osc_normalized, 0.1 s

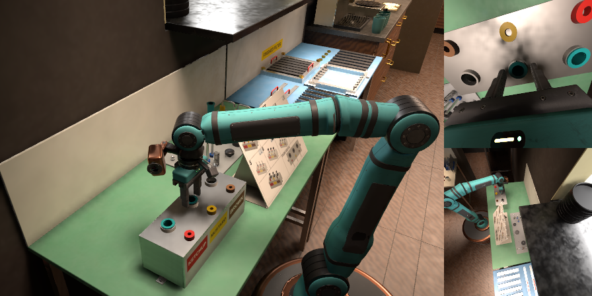R 456 207 951, 0 0 -100, -1 100 0, 51. Base. Camera -27 892 1666, 41 -73 -54, -86 -51 3

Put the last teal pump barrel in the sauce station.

[-0.002, -0.004, 0.006, 0.000, 0.000, 0.000, 0.06, 0.000, 0.000, 0.000]
